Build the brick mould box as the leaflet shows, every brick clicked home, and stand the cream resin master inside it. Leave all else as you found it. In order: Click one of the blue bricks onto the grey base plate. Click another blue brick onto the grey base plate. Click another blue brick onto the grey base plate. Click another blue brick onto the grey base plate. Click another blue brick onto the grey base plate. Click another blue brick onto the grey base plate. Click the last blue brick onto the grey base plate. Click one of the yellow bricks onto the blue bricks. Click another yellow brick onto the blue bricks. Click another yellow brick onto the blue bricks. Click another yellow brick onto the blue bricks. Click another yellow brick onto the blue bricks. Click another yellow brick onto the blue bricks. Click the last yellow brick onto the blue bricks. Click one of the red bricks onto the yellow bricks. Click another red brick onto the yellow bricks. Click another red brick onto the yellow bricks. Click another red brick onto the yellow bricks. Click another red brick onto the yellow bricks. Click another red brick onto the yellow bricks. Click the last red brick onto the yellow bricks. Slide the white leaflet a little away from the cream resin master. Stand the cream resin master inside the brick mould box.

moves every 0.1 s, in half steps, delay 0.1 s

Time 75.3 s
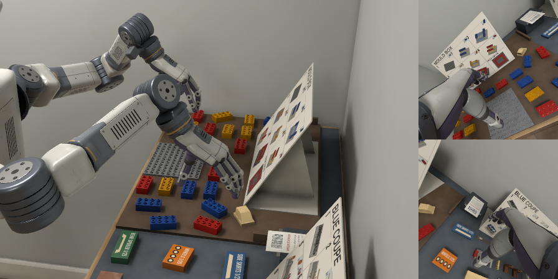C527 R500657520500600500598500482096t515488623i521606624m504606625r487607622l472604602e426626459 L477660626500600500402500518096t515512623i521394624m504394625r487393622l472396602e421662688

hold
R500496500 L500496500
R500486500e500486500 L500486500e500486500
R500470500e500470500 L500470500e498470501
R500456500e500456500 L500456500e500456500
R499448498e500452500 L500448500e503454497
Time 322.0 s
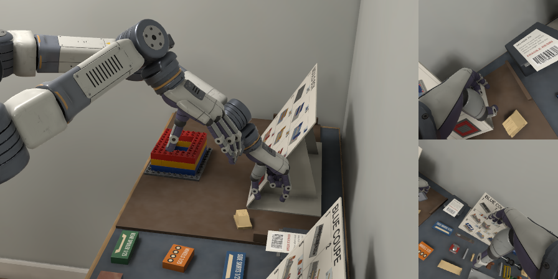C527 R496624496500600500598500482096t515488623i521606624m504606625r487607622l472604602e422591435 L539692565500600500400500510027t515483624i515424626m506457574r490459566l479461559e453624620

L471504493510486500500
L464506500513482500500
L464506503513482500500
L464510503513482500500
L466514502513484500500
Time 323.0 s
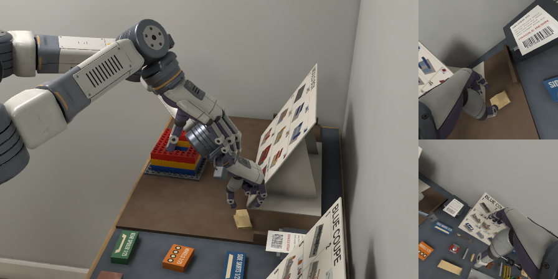C527 R496624496500600500598500482096t515488623i521606624m504606625r487607622l472604602e422592435 L524697563498599516401500485027t515483624i515424626m506457574r490459566l479461560e454624617

L500508500
Le502496496
hold
hold
hold
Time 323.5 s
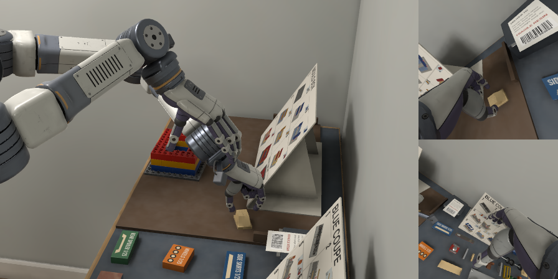C527 R496624496500600500598500482096t515488623i521606624m504606625r487607622l472604602e422591435 L523699563497599517401500485027t515483624i515424626m506457574r490459566l479461560e454624617

L501514502500498500500
L503528503
L501536504
L499532506t500496501i500506500
L498522504
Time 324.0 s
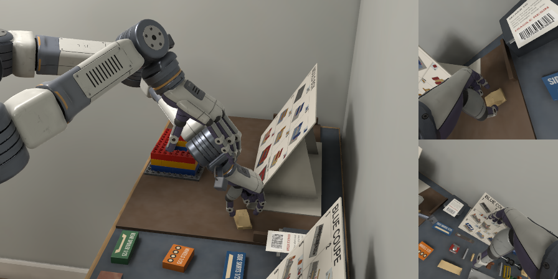C527 R496624496500600500598500482096t515488623i521606624m504606625r487607622l472604602e422591435 L524703564497599517401499484027t515483624i515424626m506457574r490459566l479461560e454627616

L498510501t500496501i500506500
L500504500t500495500i500506500
L500502500t500495500i500506500
Lt500494500i500506500
Lt500495500i500507500
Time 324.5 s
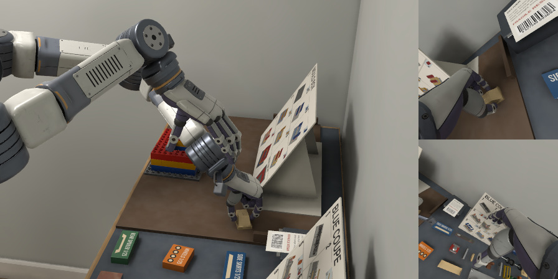C527 R496624496500600500598500482096t515488623i521606624m504606625r487607622l472604602e422591435 L523706564497599517401500484017t515477625i516433626m506457574r490459566l479461560e454628616

Lt500499499i500503499
Lt500492498i501509497m500500499r500500499l500500499
Lt501484495i502516494m500500497r500500497l500500497
Lt502478494i503520493
Lm500500497r500500497l501500497
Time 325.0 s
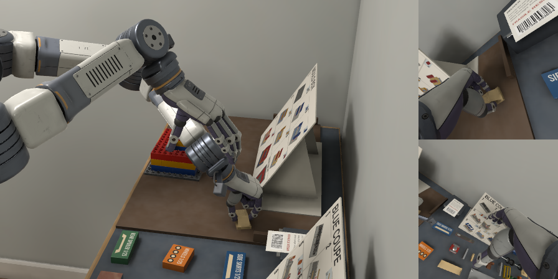C527 R496624496500600500598500482096t515488623i521606624m504606625r487607622l472604602e422591435 L523706564497599517401500484013t515475624i515437625m506456573r490459565l479461559e454628616

L500494500m500500497r500500497l501499497
L500470500m500500497e502480506
L498446504499498498500m500500497r500500497l500500498e503468513
L491444520502490499500m500500497r500500497l500500498
L478458543500482500500
